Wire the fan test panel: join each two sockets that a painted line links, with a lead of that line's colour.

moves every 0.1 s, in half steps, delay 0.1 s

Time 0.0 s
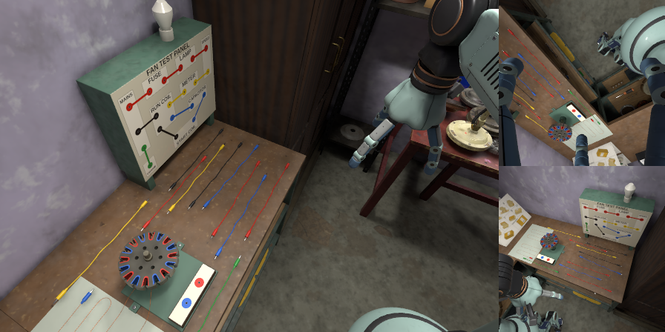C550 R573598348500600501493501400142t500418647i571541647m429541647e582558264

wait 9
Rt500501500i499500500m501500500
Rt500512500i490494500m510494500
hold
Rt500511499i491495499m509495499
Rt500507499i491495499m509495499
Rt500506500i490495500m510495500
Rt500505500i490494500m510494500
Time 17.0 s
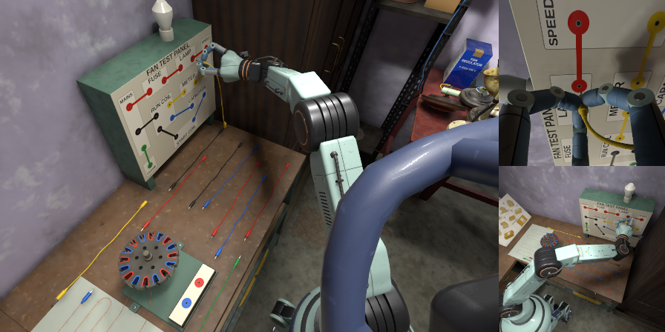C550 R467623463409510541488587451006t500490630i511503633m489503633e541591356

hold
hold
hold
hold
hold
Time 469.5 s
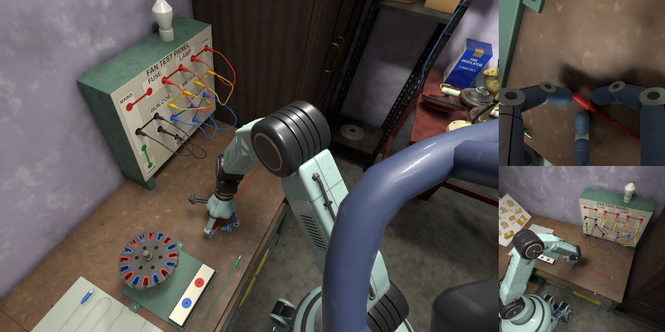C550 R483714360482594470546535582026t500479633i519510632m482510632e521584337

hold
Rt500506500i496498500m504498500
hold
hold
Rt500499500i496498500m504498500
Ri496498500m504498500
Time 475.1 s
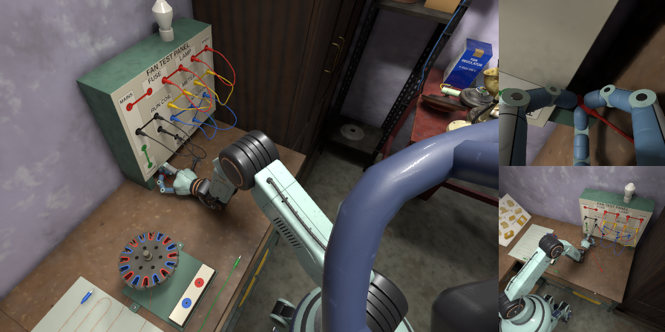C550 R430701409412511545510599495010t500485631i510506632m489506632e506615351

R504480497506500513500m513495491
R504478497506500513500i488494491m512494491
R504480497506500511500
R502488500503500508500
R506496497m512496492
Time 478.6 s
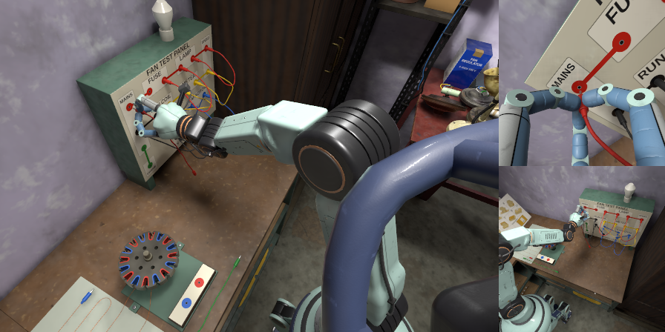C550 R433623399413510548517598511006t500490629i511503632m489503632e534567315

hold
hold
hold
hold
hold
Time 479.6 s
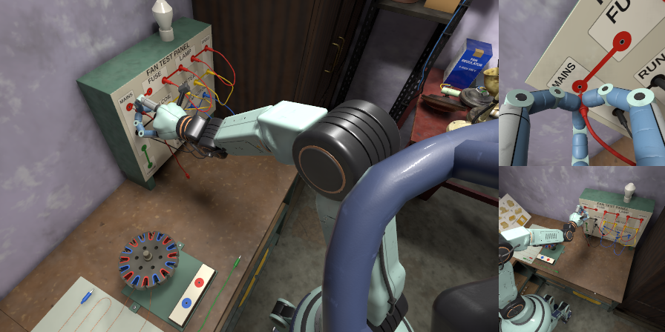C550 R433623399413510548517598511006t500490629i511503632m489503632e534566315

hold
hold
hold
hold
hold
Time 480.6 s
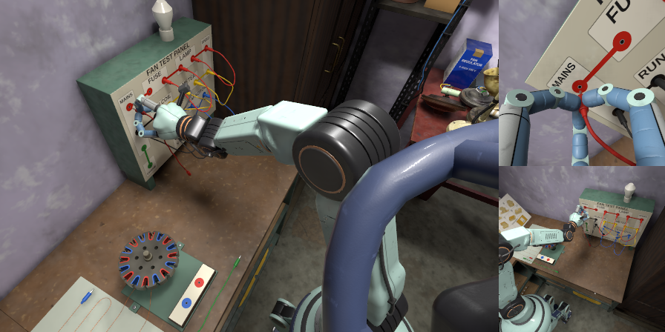C550 R433623399413510548517598511006t500490629i511503632m489503632e534566315

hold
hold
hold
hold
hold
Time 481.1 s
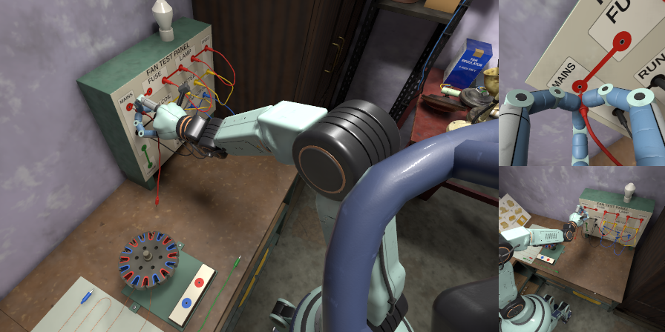C550 R433623399413510548517598511006t500490629i511503632m489503632e534566315

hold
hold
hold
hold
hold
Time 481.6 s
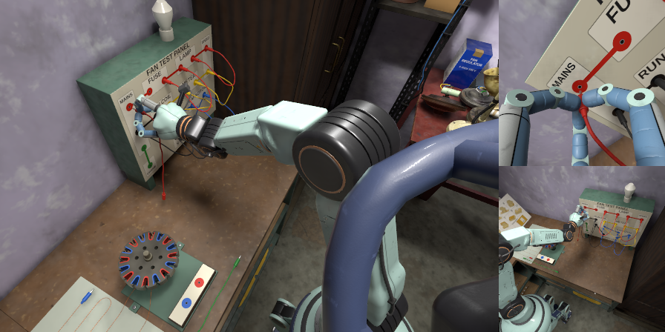C550 R433623399413510548517598511006t500490629i511503632m489503632e534566315

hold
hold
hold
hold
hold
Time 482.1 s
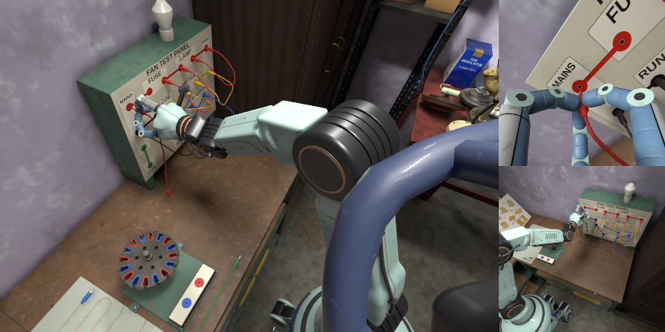C550 R433623399413510548517598511006t500490629i511503632m489503632e534566315

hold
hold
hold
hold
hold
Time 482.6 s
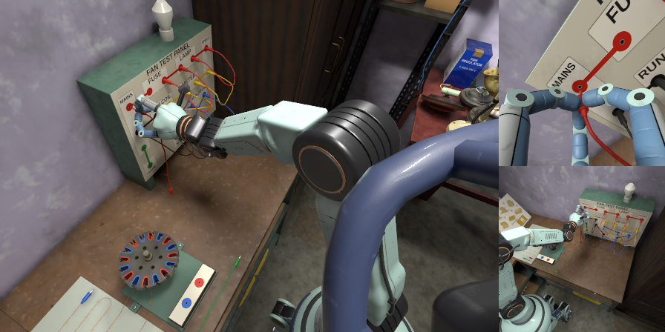C550 R433623399413510548517598511006t500490629i511503632m489503632e534566315

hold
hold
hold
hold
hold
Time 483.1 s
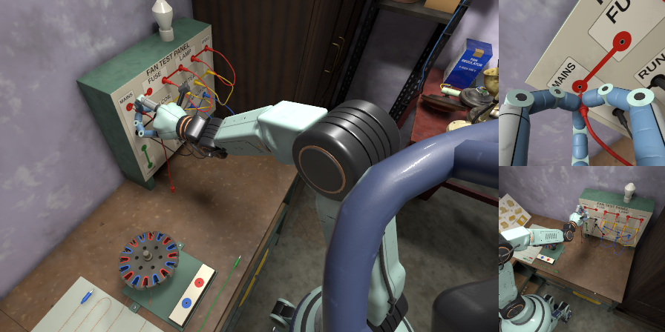C550 R433623399413510548517598511006t500490629i511503632m489503632e534566315

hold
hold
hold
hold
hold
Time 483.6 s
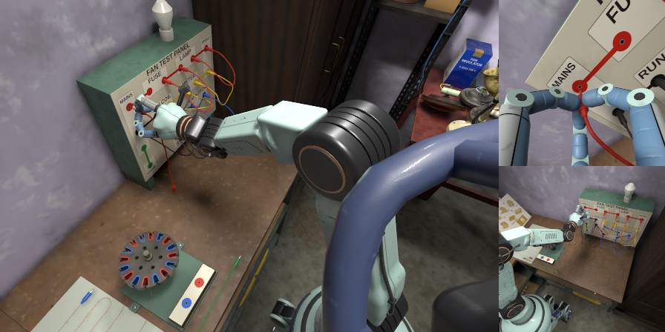C550 R433623399413510548517598511006t500490629i511503632m489503632e534566315

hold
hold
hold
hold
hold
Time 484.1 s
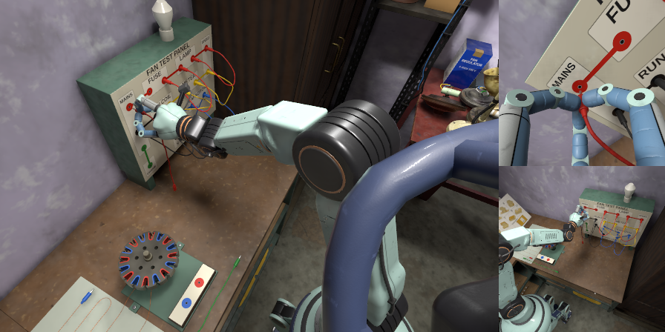C550 R433623399413510548517598511006t500490629i511503632m489503632e534566315

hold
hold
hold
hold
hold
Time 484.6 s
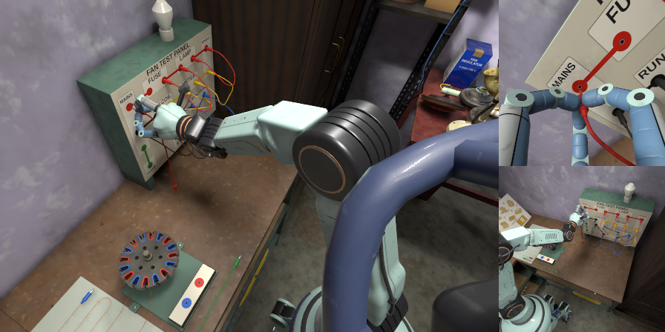C550 R433623399413510548517598511006t500490629i511503632m489503632e534566315

R498500502498500500500
R494500503496502499500
R489500506
R487498506
R487500508
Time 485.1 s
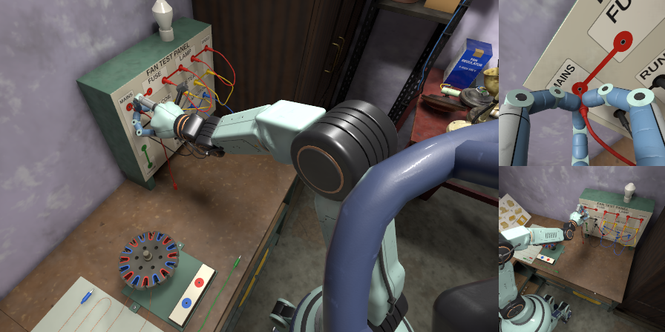C550 R431623400413512548518598509006t500490629i511503632m489503632e533567316

R489502506
R494500503
hold
hold
hold
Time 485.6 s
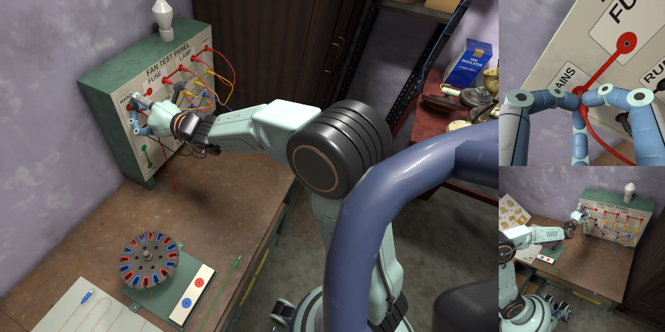C550 R430623400413512548518598509006t500490629i511503632m489503632e532568316

hold
hold
hold
hold
hold
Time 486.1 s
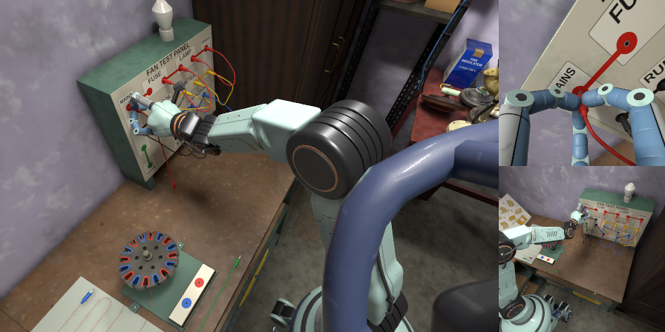C550 R430623400413512548518598509006t500490629i510503632m489503632e532568316

hold
R496500503t500506496i484494488m516494488
R493500505t500509494i481492484m520492484
R489500506i480491483m520491483
R491500506t500507496i484493488m516493488
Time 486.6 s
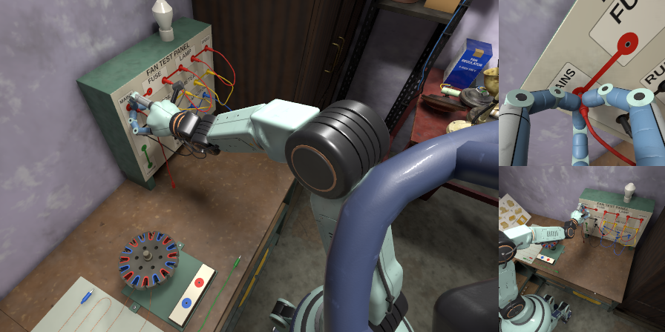C550 R429623401413512548518598509006t500490629i511503632m489504632e531568317

R496500503t500502498i494497496m506497496
R500500500t500499500i501500500m499500500
Rt500496500i503502500m497501500
Rt500496500m497502500
R500500500i502502500
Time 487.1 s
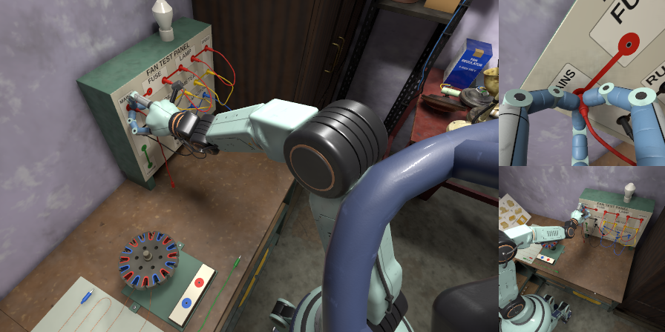C550 R429623401413512548518598509011t500487629i513504632m487504632e531568317

Rt500500501
Rt500499502i502503500m499502500
Rt500498502m499503500
R505500495503498508500t500498502i501503500
R513502492507496515500i498501500m502501500
R517504493509496517500t500502500i495498498m505498498
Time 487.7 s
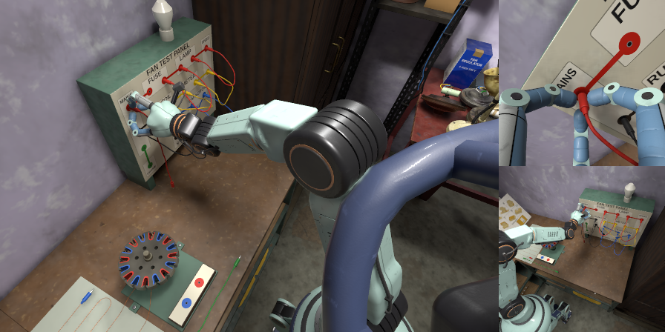C550 R430623400412506547513599512017t500484632i515508632m485508632e531568318

R515502493509498515500t500500501i499500500m501500500
R509500494t500503499i496498498m504498498
Rt500500501i501501501m499501501
hold
Rt500504501i497498501m503498501
hold
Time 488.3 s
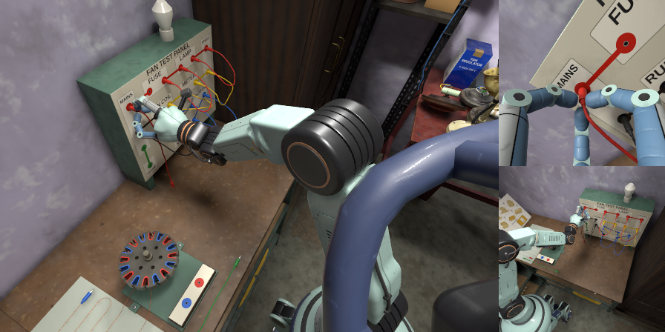C550 R432623399411498546506599515012t500486633i512507632m488507632e531569319

Rt500505500
Rt500505500i496497500m504498500
Rt500505500i499500500m500501500
R500500500t500501500m501500500
Rt500504497i494496496m506497496
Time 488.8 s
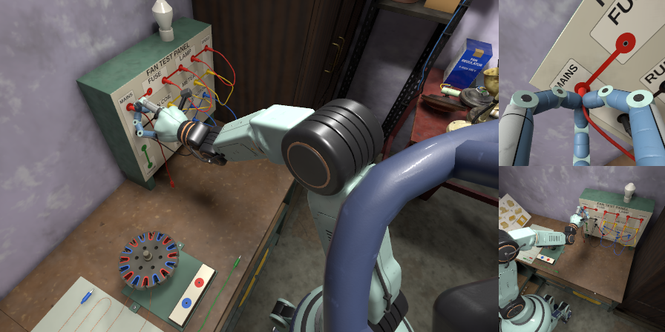C550 R432623399411498546506599515003t500492633i509506633m491505633e531569319

R494502503
R489500506m506496496
R485500507t500504497i493496496m507496496
R481502509t500505497i493496495m507496495
R481502509i492495495m508496495
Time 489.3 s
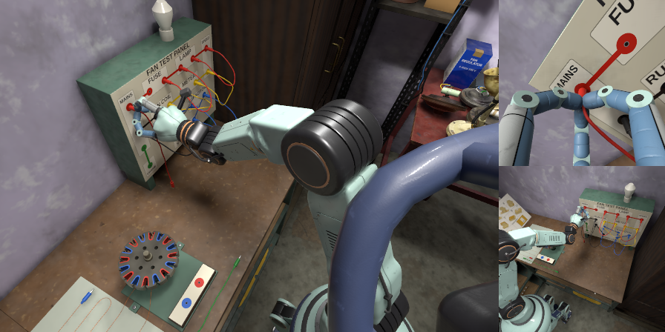C550 R431623399411498546506599515002t500492632i508505632m491505632e530570320

R482500511t500506496i491495494m509495494
R478502512t500507496
R476502512i490494494m510494494
hold
Rt500508496i489493493m512493493
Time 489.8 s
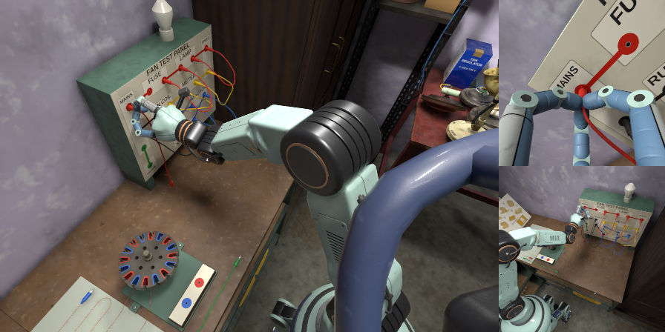C550 R431622400411498546506599515002t500492631i509505632m491505631e530570320

Ri488493492m512493492
Rt500509495i487492492m513493492
R480502511
R489502506t500505496i491495494m509495494
R498500500t500498500i499499499m501499499
R500500500t500491501i506503501m494504501
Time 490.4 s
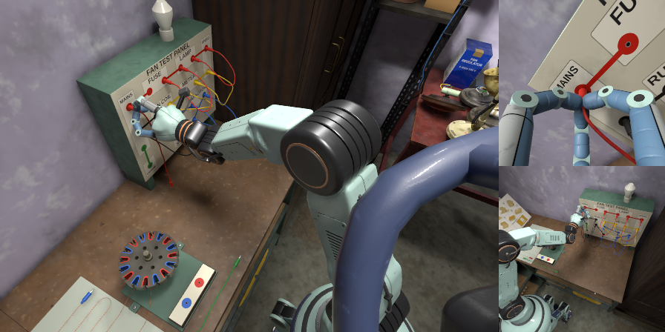C550 R431623400411498546506599515002t500492632i508505632m491505632e530569319

Rt500490501i507505501m493505501
Rt500491501i508505501m492505501
Rt500497501i504503501m496502501
Rt500499500i501501500m499501500
R506500497t500497500i503502500m497502500
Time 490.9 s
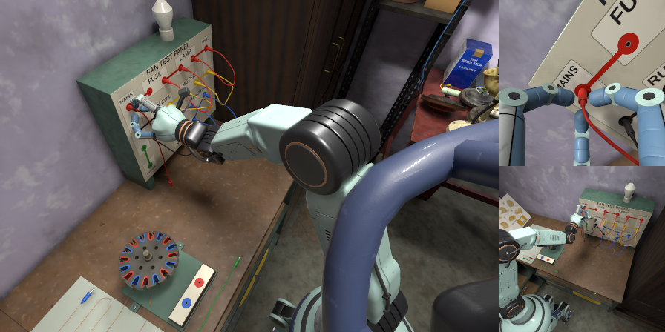C550 R431623400411498546506599515021t500482633i516509633m484509633e530569319

R530498483498502498500
R562498468495506497500
R588502453493508493500
R601510447489508492500
R600526445470512493500
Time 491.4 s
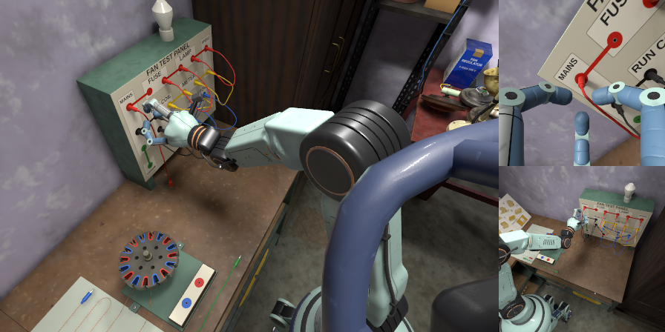C550 R446623392413503550510599511027t500479633i518511633m481511632e541562308

R589542449450516494500
R572558456438520494500
R555568465434522495500
R538572472434526495500
R529574477436528494500
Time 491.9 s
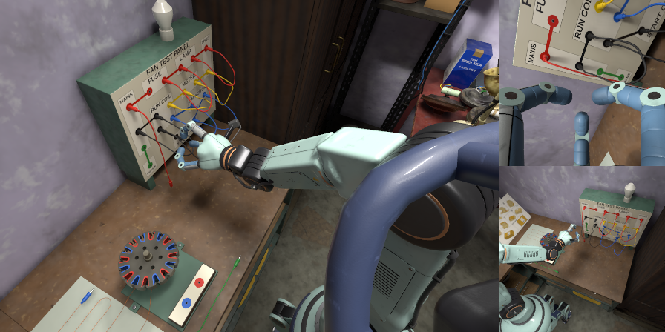C550 R466638380423534554512591461027t500479633i519511633m481511632e552558295

R519576481438532492500
R510576484440536492500
R498572488446540493500
R492570491452540494500
R487572496456544493500
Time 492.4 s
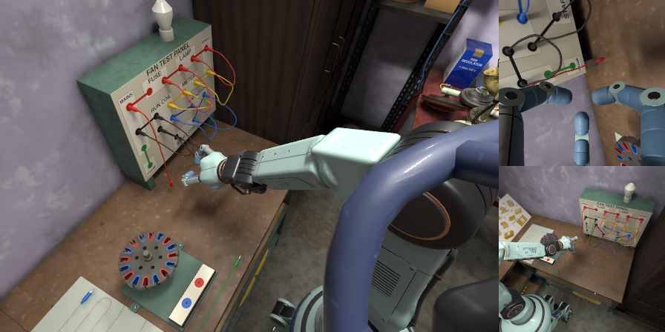C550 R470659376443566549495557418027t500479633i519511633m481511632e547559300

R480576501456548491500
R462574506460552492500
R444562517470552493500
R430542530481550497500
R423526539488548502500
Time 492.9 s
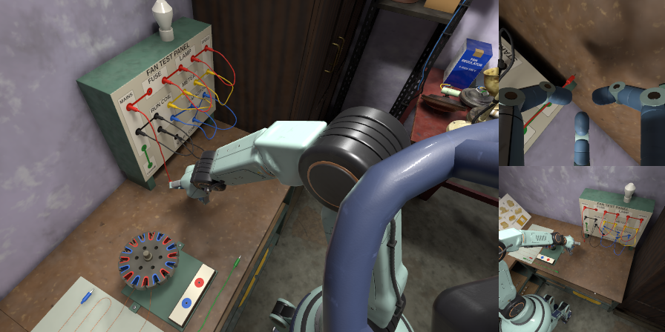C550 R460678378470585543457528414027t500479633i519511633m481511632e528568313

R430524542494536503500
R440534544498522502500
R458542539500512500500
R475546532500506498500
R489534520
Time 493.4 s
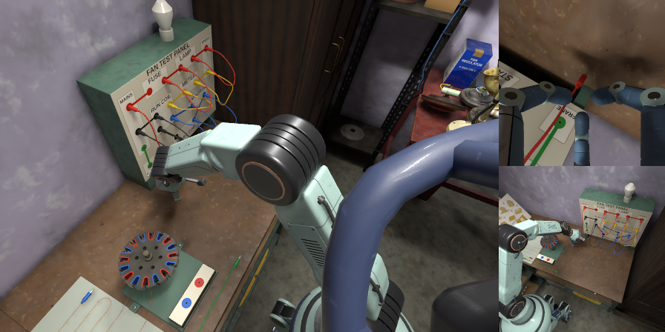C550 R445687389480587545437524426027t500479633i519511633m481511632e512581322

hold
hold
hold
hold
R495514507503500504500
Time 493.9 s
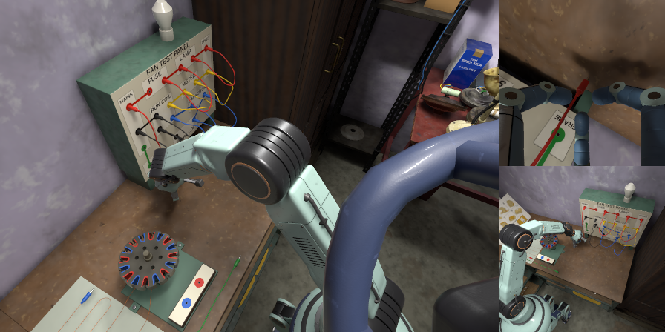C550 R444690391481587545437524426027t500479633i519511633m481511632e511582323

R492528515505500507500
R491534520505500507500
R491532518505500507500
R492526513503500506500
R495518509
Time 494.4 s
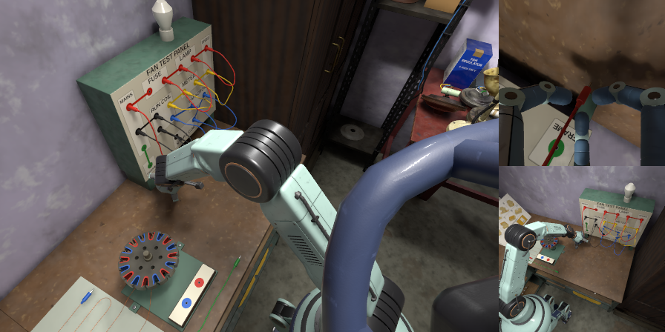C550 R442698395476584548435523427027t500479633i519511633m481511632e508587327

hold
R500502502
hold
Rt500506500i496497500m504498500
hold
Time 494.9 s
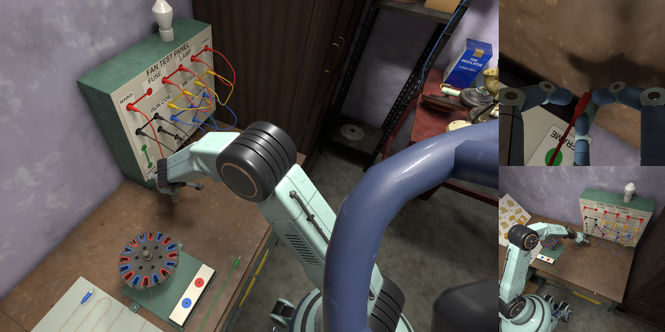C550 R441699396475584548435523427026t500480633i518511633m482511632e507588327

Ri496497500m504497500
Rt500504500i496498500m504497500
Rt500504500i496498500m504497500
Ri496498500m504498500
Rt500504500i496497500m505498500
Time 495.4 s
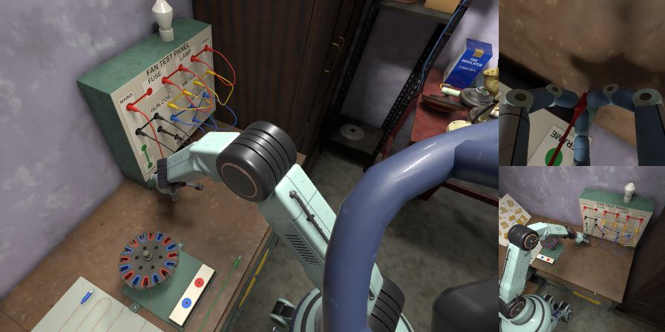C550 R441699396475584548435523427011t500488633i512507633m488507633e507588327

Rt500499500i495497500m501500500
Rt500501499i498499499m502499499
Rt500504496i494497495m506496495
Rt500508495i492496493m510494493
Rt500506496i493497494m507495494
